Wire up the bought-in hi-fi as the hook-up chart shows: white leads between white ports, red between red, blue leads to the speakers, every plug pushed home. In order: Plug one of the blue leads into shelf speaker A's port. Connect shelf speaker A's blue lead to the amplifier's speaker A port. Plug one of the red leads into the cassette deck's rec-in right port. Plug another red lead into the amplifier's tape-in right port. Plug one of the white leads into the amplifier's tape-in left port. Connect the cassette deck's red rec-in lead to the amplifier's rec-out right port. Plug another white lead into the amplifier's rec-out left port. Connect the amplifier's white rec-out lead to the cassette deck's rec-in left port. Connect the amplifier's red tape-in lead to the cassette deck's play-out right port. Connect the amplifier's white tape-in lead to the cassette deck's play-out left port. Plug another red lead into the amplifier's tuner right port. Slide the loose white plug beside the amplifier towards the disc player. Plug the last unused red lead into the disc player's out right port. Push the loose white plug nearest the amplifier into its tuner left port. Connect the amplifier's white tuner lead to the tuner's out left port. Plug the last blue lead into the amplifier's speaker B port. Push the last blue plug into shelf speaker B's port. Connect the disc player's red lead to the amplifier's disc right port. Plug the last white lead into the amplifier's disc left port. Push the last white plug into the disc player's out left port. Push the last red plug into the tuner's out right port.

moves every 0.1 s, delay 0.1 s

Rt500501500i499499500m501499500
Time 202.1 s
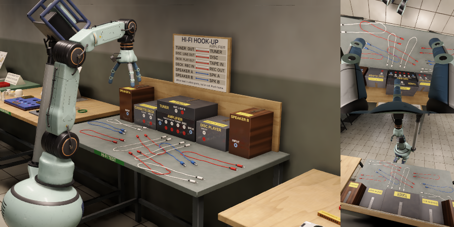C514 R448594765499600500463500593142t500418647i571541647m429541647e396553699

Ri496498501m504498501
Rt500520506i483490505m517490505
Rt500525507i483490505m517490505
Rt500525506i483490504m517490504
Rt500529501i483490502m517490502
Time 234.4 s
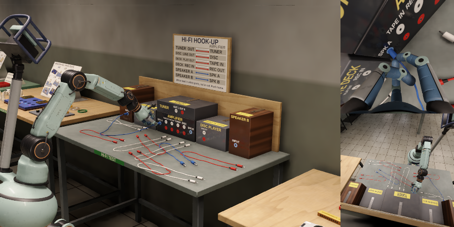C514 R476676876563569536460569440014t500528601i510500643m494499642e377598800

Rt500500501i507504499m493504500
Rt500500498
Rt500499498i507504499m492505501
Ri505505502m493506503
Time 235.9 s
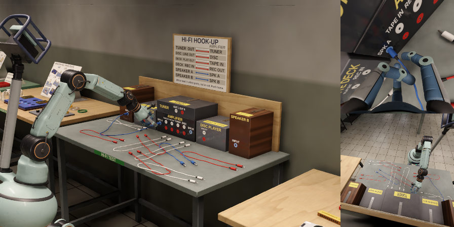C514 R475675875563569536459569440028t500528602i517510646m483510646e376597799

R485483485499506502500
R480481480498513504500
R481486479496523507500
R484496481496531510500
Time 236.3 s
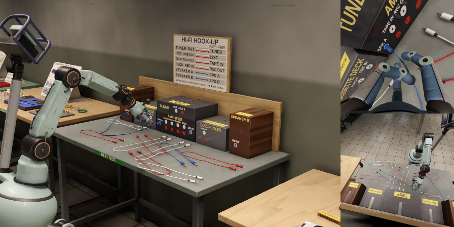C514 R467668867565573521445564447028t500528602i516510646m483510646e370592796

R487501482497535512500
R487502481498536513500
R487502481499536513500
R488502481500536512500
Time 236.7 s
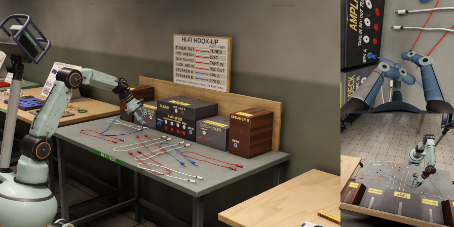C514 R461669858552584488415550483028t500528602i516510646m483510646e373596801

R489503482502536511500
R491503483504537510500
R492503483505538509500
R493503484505537507500
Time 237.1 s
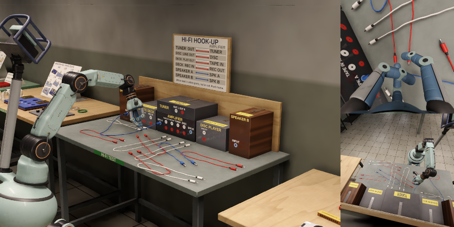C514 R456670850528592471414537534028t500529602i516510646m483510646e379602806

R495503486505537505500
R496503487505538504500
R497503488504538502500
R497502489504537501500
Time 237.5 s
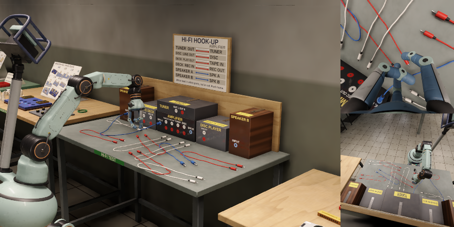C514 R453671844505595469445529578028t500528602i516510646m483510646e385606806

R498502492503537500500
R499503492502538500500
R500503493502537499500
R501502495501537499500
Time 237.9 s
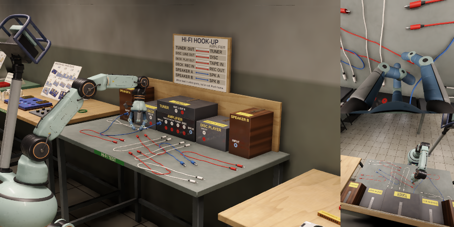C514 R452672841490596474496526597028t500529602i516510646m483510646e389609805

R502502496500538499500
R503503497499537499500
R503502498498537500500
R504502499497537501500
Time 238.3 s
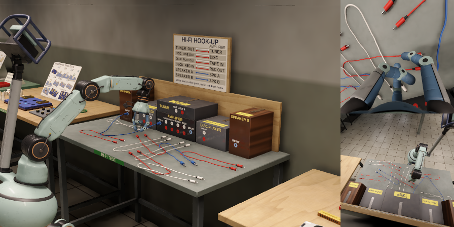C514 R453673840478596482549527583028t500528602i516510646m483510646e394612804

R505503500496537501500
R506502500496537502500
R507502501496537504500
R508503501497537506500
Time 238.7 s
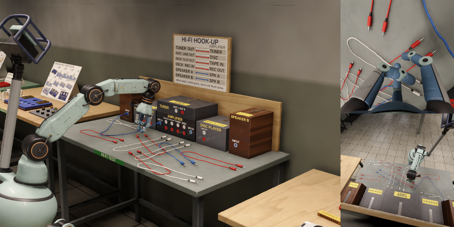C514 R455673840467594491584533542028t500528602i516510646m483510646e401619803

R508503501497537507500
R509502501498537507500
R510502502499536508500
R510502503500535509500
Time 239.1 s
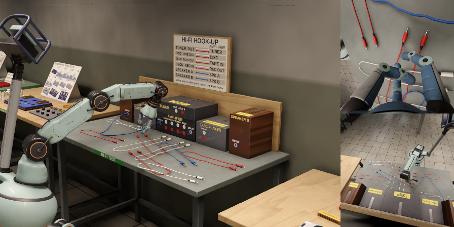C514 R459674842457590510589544491028t500529602i516510646m483510646e408625799

R510503503502535510500
R511503502503536510500
R511502502505535510500
R511502503506535509500
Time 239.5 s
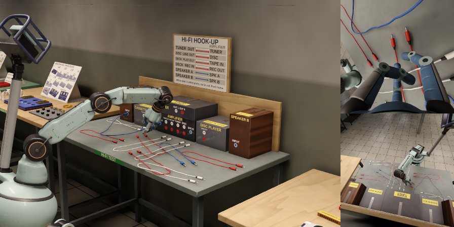C514 R464675844456582537565557450028t500528602i516510646m483510646e409623793

R511502502507534508500
R510502502508531507500
R508502501507524505500
R505501501505515502500
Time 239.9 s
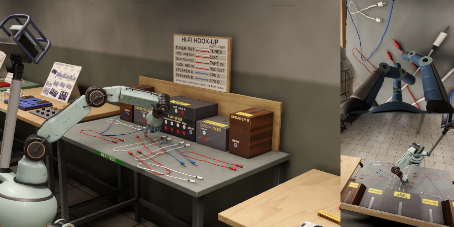C514 R468676845470572562531569435028t500529602i516510646m483510646e405614787

R502500501502508501500
hold
hold
hold
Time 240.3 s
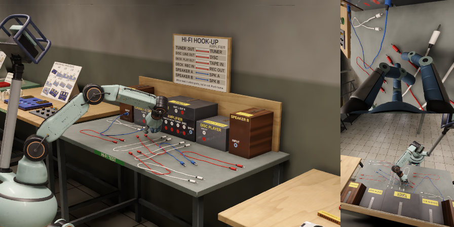C514 R469676846473571565526571434028t500528602i516510646m483510646e403612787

R498503503
R495506508
R492511515501500499500
R491515518
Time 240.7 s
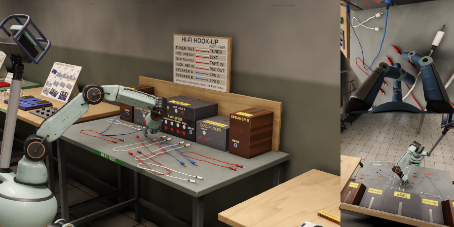C514 R467679849474571566526571434028t500529602i516510646m483510646e402612788

R492516515
R495516510
R498512504
R499509501
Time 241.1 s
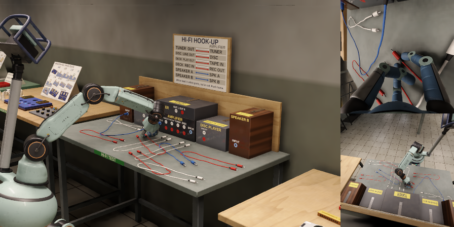C514 R465685854474571566527571435027t500528602i516509646m484508646e402613790

R500506501
R500505501i501504502m499505502
Ri501508503m498509503
Ri502511504m498512504
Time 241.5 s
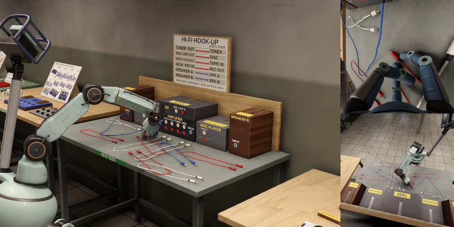C514 R465685853474571566527571435025t500528602i516506646m484506646e402613790

Ri490502500m511502500
Ri484494491m516495491
Ri485494491m515495491
Ri493498495m506499495
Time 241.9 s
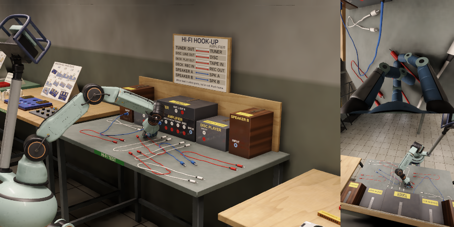C514 R465686854474571566526571434015t500529602i509503643m491503643e402613790

Ri494501498m505502498
Rm505502499
Rt500500498i493500497m506501498
Rt500499498m506500498
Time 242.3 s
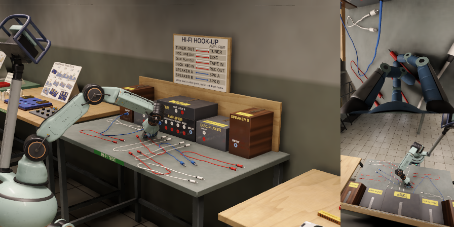C514 R465686854474571566526571434015t500528602i509503643m491503643e402613790

hold
hold
hold
R500496500
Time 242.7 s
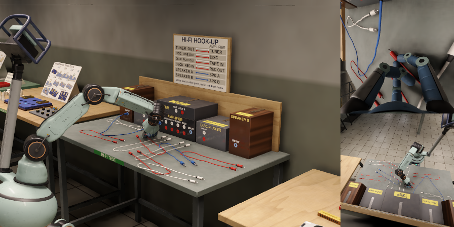C514 R465686854474571566526571434015t500527600i509503643m491503643e402613790

R500492500
R500490500
R500490500
hold
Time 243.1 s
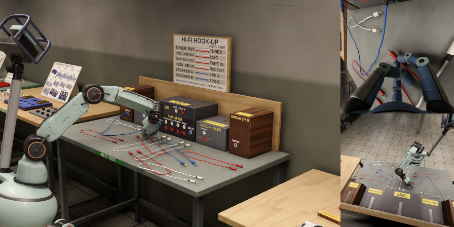C514 R465683854474571566527571434015t500527600i508504643m491504643e401612790

R500498501
hold
hold
hold
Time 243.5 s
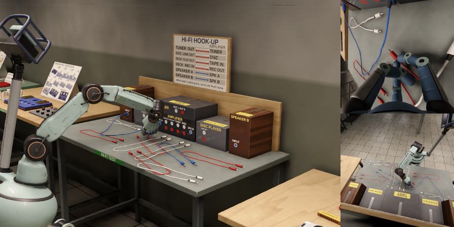C514 R465682854474571566526571434015t500527600i508504643m491504643e401612790

hold
Ri494498499m506499500
Rt500501501i486493490m514493490
hold
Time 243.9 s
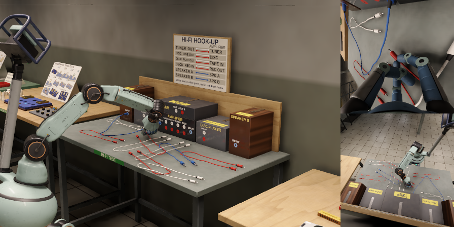C514 R465682854474571566526571434014t500528600i508502643m491503644e401612790

Rt500501502i486495490m514494489
Ri487499492m513499493
Rt500499498i487500493
hold
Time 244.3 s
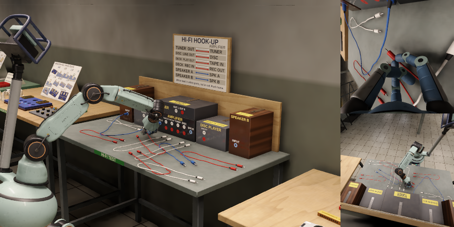C514 R465682854474571566526571434014t500528602i508499641m492499642e401612790

hold
hold
hold
hold
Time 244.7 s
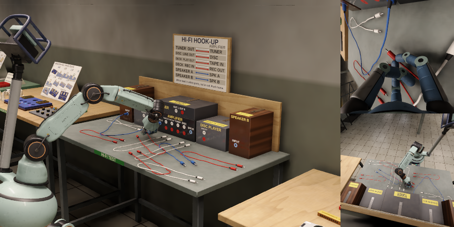C514 R465682854474571566526571434013t500527600i508499641m492499642e401612790

hold
hold
hold
R501495495
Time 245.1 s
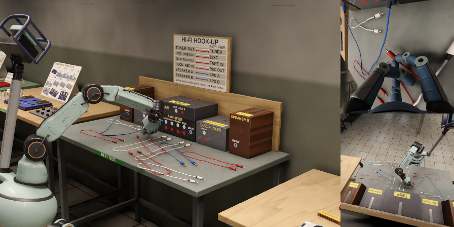C514 R465682854474571566526571434013t500527600i508499641m492499642e401612790

R503488491
R503476491500501500500
R502469495499504501500
R495475508499515503500
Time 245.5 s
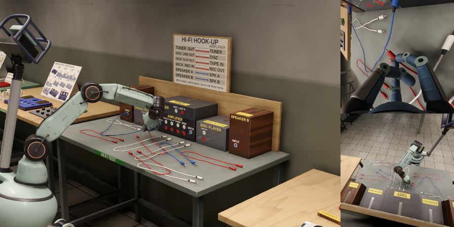C514 R466673851476571566524571433013t500527600i508499641m492499642e399609788

R487487524499527505500
R483494531499534507500
R483498532499536507500
R483501532500536507500
